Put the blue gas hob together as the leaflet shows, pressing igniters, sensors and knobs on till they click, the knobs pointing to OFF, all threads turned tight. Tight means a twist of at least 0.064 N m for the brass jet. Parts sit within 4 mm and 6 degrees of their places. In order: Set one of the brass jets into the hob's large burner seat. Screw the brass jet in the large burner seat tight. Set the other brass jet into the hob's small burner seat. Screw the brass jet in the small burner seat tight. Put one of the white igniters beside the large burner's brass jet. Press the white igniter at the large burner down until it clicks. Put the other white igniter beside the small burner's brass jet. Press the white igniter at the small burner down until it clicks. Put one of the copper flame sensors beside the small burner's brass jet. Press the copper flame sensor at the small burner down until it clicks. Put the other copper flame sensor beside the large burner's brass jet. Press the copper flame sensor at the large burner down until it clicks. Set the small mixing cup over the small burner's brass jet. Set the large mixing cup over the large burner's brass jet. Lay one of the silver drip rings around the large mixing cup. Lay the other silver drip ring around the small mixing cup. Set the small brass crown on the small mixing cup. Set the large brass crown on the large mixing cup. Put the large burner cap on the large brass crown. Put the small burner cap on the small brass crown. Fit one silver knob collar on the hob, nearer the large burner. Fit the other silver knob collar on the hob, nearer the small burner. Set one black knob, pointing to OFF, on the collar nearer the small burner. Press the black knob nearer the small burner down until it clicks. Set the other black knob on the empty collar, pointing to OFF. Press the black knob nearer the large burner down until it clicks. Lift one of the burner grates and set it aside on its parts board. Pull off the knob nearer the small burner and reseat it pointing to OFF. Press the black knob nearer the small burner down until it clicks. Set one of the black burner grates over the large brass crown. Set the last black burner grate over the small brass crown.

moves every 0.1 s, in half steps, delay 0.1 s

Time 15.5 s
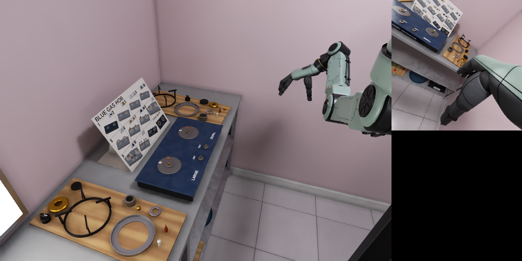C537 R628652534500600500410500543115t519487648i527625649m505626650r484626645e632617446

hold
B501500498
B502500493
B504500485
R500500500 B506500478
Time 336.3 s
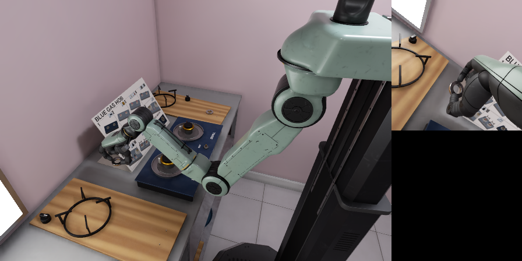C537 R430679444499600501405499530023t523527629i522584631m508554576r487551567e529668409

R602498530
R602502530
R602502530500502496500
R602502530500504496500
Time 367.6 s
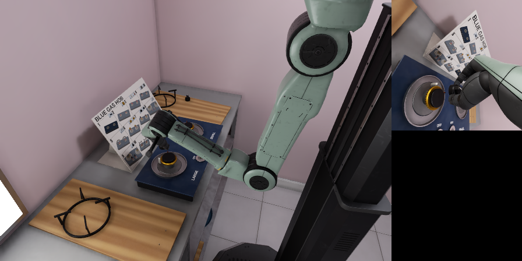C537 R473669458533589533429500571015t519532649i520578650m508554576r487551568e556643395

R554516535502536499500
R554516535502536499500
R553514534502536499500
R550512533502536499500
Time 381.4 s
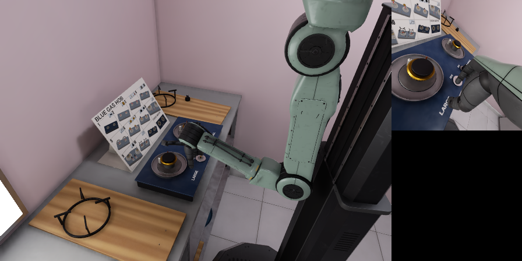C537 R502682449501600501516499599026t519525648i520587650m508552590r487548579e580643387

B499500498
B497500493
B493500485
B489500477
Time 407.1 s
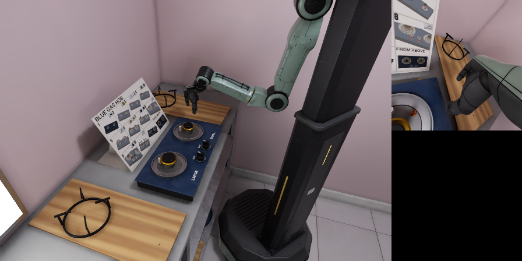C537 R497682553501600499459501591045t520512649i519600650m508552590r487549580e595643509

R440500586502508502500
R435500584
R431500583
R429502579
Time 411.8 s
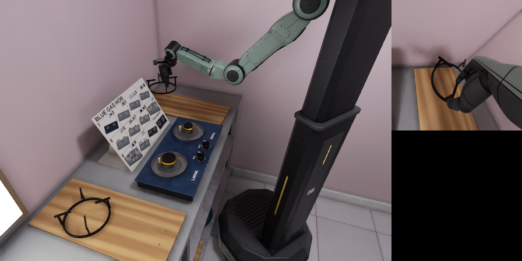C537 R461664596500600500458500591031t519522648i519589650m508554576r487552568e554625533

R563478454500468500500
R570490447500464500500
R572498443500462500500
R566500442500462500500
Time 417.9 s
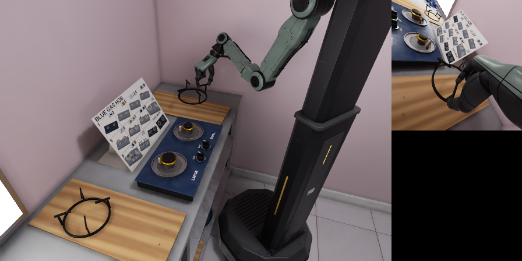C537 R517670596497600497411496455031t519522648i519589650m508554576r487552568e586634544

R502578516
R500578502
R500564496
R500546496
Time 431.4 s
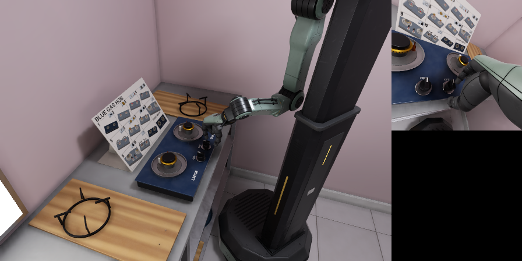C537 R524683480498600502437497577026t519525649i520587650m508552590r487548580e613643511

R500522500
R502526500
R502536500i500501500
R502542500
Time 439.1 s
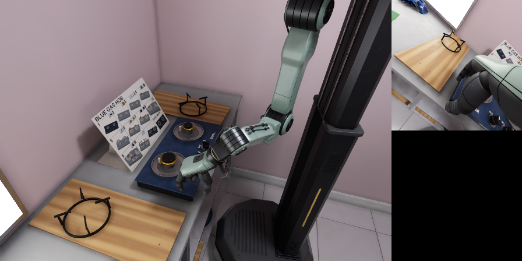C537 R501677405501600500402501518045t519512649i519600650m508553590r487548580e586643465

R395506504500482503500
R394506503500480503500
R394506503500478503500
R394506503499478501500
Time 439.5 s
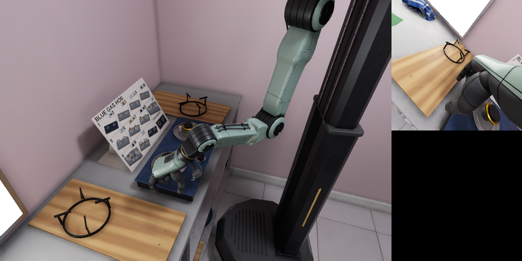C537 R474679405501600501400501500045t519512649i519600650m508553590r487548580e571640457

R394506503497478503500
R393506504499478504500
R395506504500476503500
R394504503499474501500
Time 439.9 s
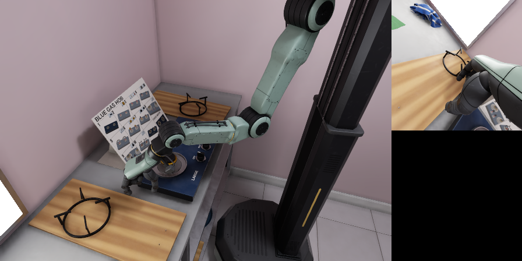C537 R450680406501600501401501483045t519512649i519600650m508553590r487548580e553634452

R395504504499474501500
R404504504499478501500
R417504502499480501500
R429502503499482504500
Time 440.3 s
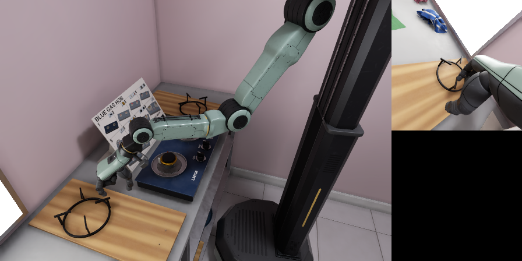C537 R431682407501600501406501467045t519512649i519600650m508553590r487548580e538626451

R445502501499486504500
R465500500499492501500
R484498499
R497500500
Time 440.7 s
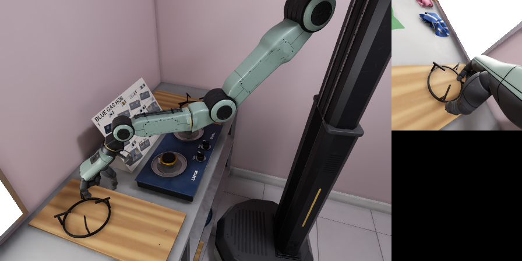C537 R418682407501600500410501457045t519512649i519600650m508553590r487548580e524616450

hold
hold
hold
hold
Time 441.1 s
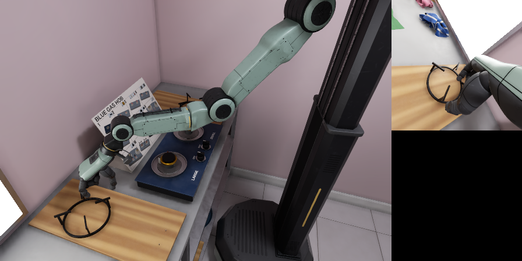C537 R418682407500600500410500457045t519512649i519600650m508553590r487548580e525616450

R499502499500498500500
hold
R499500499
hold
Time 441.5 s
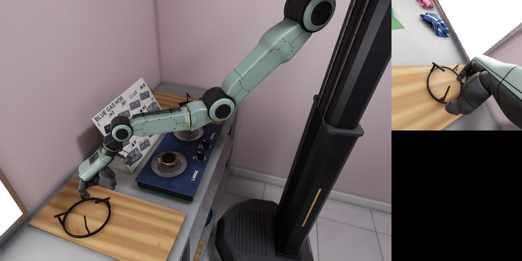C537 R417683407500600500410500456045t519512649i519600650m508553590r487548580e524616450

hold
R501514499
R501530499
R501534496
R501532496
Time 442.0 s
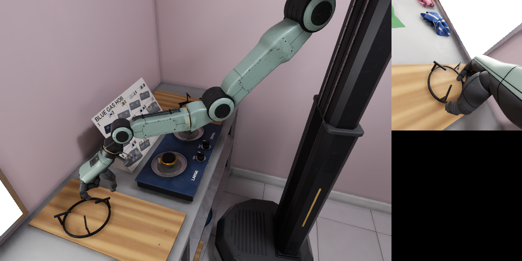C537 R418686407500600500410500456045t519512649i519600650m508553590r487548580e524615449

R501528496
R503522497
R503512497
hold
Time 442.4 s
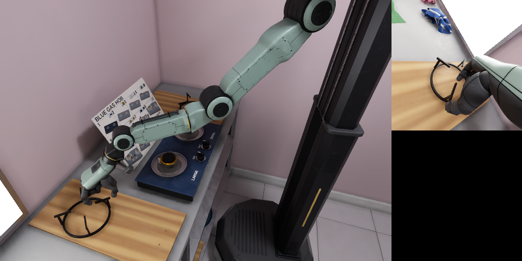C537 R418692406500600500410500456045t519512649i519600650m508553590r487548580e522613449

hold
Rt500504500i500498500
Rt500507500i500495500
Ri500495500
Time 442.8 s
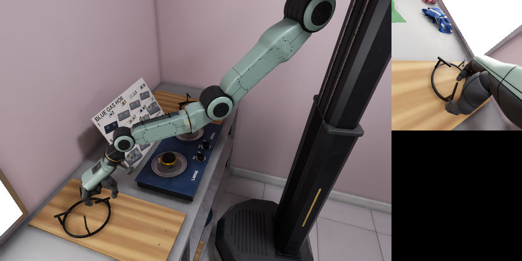C537 R418693406500600500410500456043t519514649i519599650m508553590r487548580e522613448

Rt500505500i500495500
Rt500504500i500495500
Ri500495500
Rt500498500i500495500
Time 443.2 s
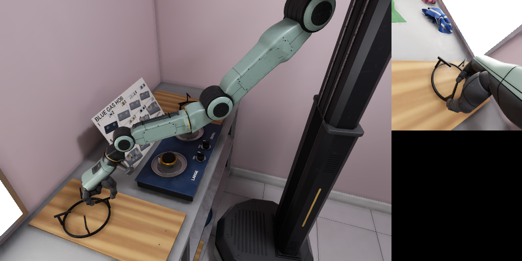C537 R418693406500600500410500456034t519519649i519591650m508553590r487548580e522613448

Rt501500500i500499500
Rt501513498i502488498m500500498r500500498
Rt502526495i504477495m500499496r500500496
Rt503533492i505468492
Rt502532492i504469492m500500496r500500496
Rt502533492i504468491m500500496r500500497
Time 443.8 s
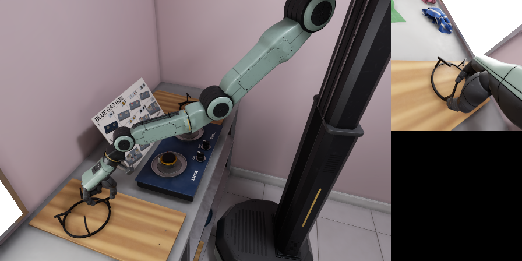C537 R418693406500600500410500456030t520522648i520589650m508552585r487549575e522613448

Rm500500496r500500497
Rm500500496r500501497
Rm500500496r500501497
hold
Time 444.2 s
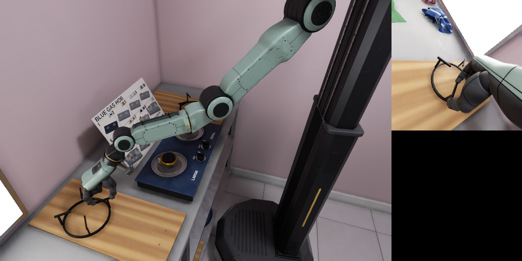C537 R418693406500600500410500456030t519522648i520589649m508552581r487549572e522613448

Rt503533492m500500497r500501497
hold
Rm500501498r500501498
Rr500501498
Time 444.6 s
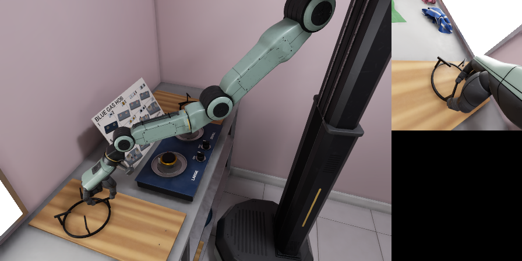C537 R418693406500600500410500456030t519522649i520589649m508553577r487551568e522613448

hold
Rm500501499
R500486500
R500462500
R507446507
R522442518500498500500
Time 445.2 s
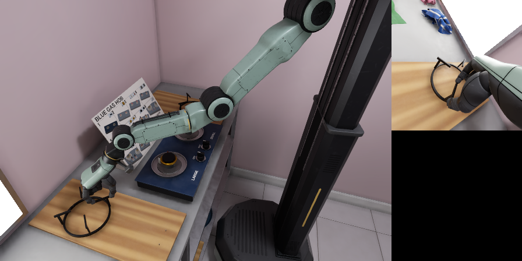C537 R418688406500600500410500456031t519522649i520589649m508554576r487551567e525616449

R534444528
R544454538499498501500
R556468546499496501500
R566476553
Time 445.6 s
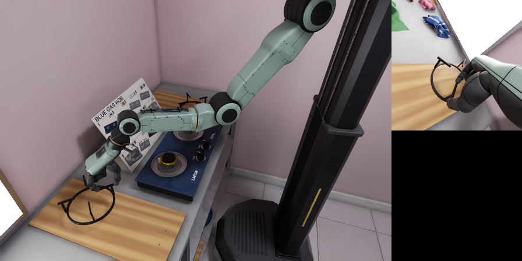C537 R425677411500600500411500455031t519522649i520589649m508554576r487551567e533623453

R572472558501496499500
R576472562
R576472562499498499500
R576472562499498499500
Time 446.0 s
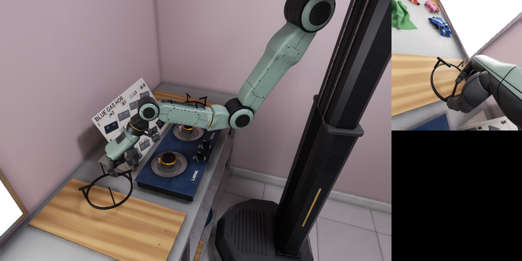C537 R443671426500600500412500453031t519522649i520589649m508554576r487551567e551635462

R576470562
R575470561
R575472561
R576472562t504533492
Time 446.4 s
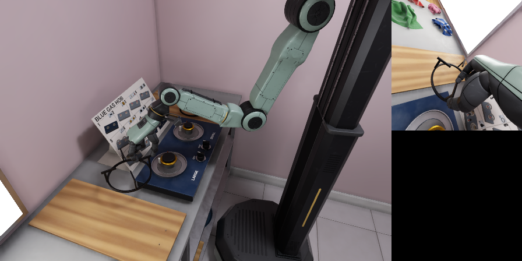C537 R458665438499600500412499452031t519522649i520589649m508554576r487551567e562639467

R576472562
R575472561
R575472561501502499500
R573478559501504499500
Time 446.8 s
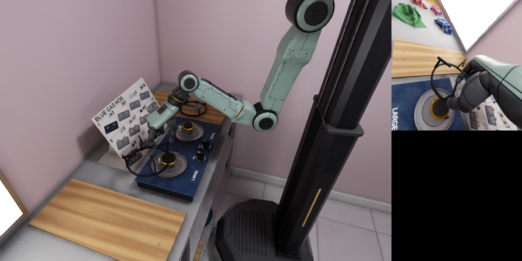C537 R475659451500600500412500452031t520522649i520589649m508554576r487551567e575642470

R570490557500504500500
R553506543
R526526522
R507528507
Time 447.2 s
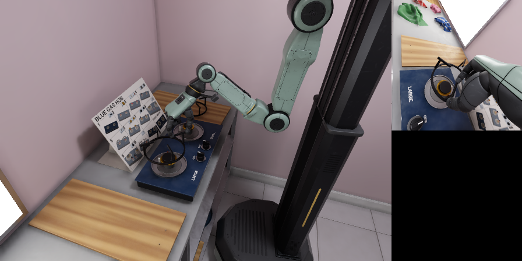C537 R490658463499600500411499455031t520522649i520589649m508554576r487551567e589643471

R499514501
R497502500500502500500
hold
hold
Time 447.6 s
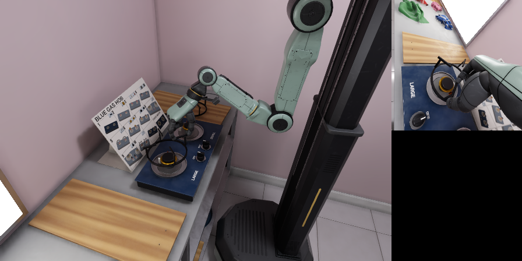C537 R490661464500600500411500455031t520522649i520589649m508554576r487551567e590643470

R508516500502498504500
R511536500502498507500
R511544500502500507500
R507542498
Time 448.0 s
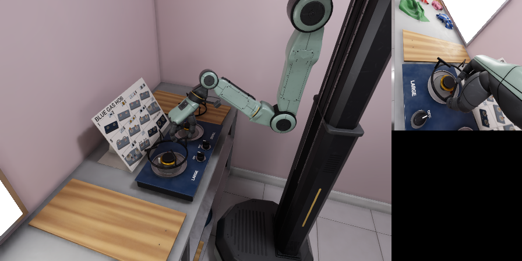C537 R491666464498600501411499455031t520522649i520589649m508554576r487551567e597643469

R504542498
R500540500
R500532500
R501522501500500503500
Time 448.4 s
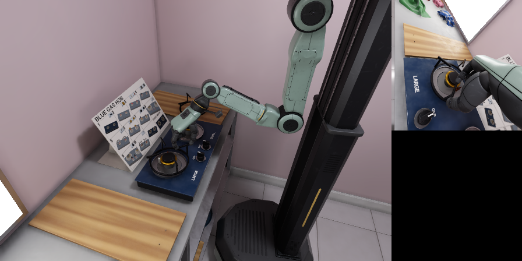C537 R492675464497600502411498455031t520522649i520589649m508554576r487551567e600643469

R503518500
R503516500
R501510501
hold
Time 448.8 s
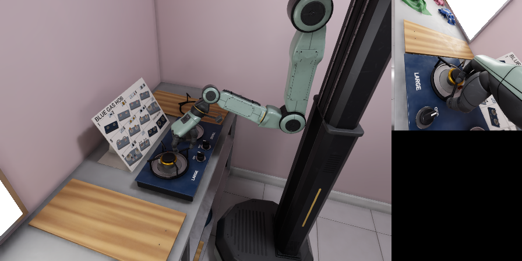C537 R492680464496600502411498454031t520522649i520589649m508554576r487551567e602643469

hold
hold
R500498500500500500500t501517497i502484497
Rt500499500i500499500
Ri500501500
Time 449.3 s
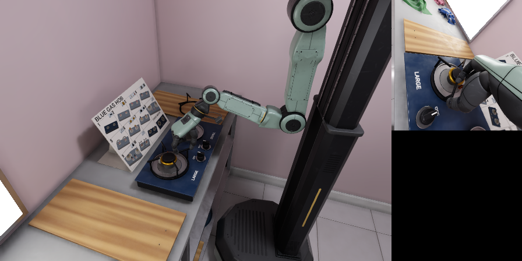C537 R492681464497600502411498455031t520521649i520589650m508554576r487551567e602643469

hold
Rt500501500i500501500
R500496500500502500500t500500499
R500480503t500496500i500504500
R501468514500504500500t500491500i500509500m500499506r500498505
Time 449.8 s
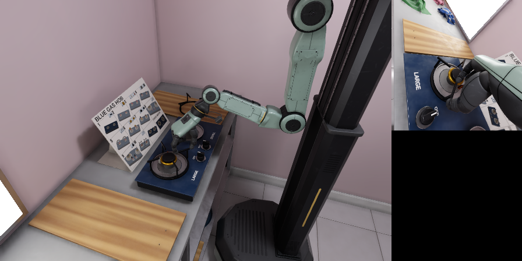C537 R492680464497600502411498455035t520519648i520592650m508554576r487551567e602643469

R500478544500516500500i500509500m500500507r500497508
R501494572499528499500t499496500i500505500m500500507r500497508
R500502585500534497500m500500507r500499507
R501502588501534499500m500499506r500500505
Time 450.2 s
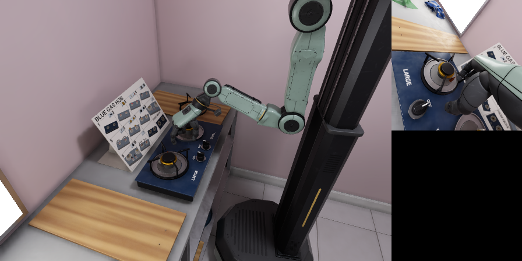C537 R492676478498600502404498473046t520511649i520600650m508553584r487548576e601643468

R499502589501534499500m500499505
R499504589501536499500
R502504592501536499500r500500501
R502502595501536499500
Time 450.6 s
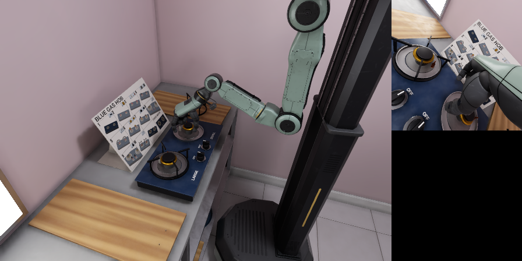C537 R493676496499600502400499496046t519512649i520600650m508552589r487548579e599643467

R500502598501536499500
R500502600501534499500
R500502603503534500500
R500504600501536499500
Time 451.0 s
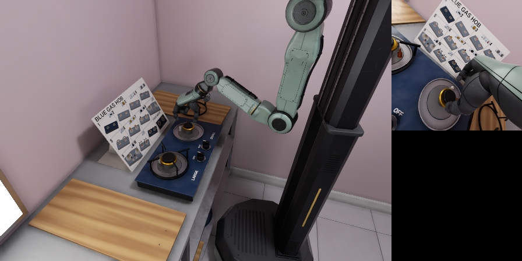C537 R493677520500600501403500526046t519512649i520600650m508552589r487548580e592643470

R500502600500536500500
R500502603501534501500
R500502603503530500500
R500502603501530499500
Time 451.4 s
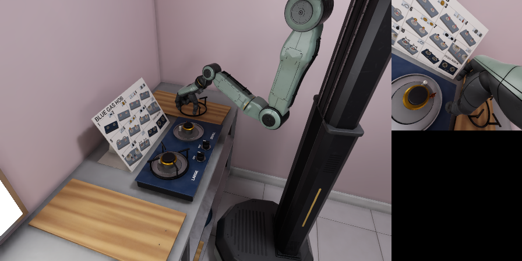C537 R493677540500600500412500547046t519512649i520600650m508552589r487548580e586643475

R500502603501530499500
R500502603503528500500
R501502602501528501500
R501502605501528501500
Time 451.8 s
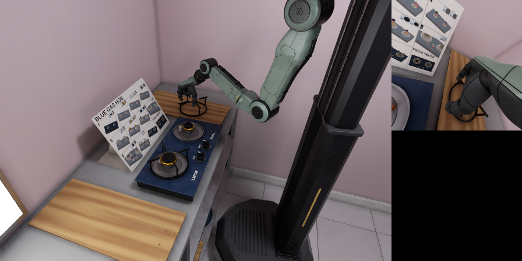C537 R493678563500600500424500565046t519512649i520600650m508552589r487548580e577641485

R500502603503526500500
R500502603501524499500
R500502603500524500500
R500502603503524500500
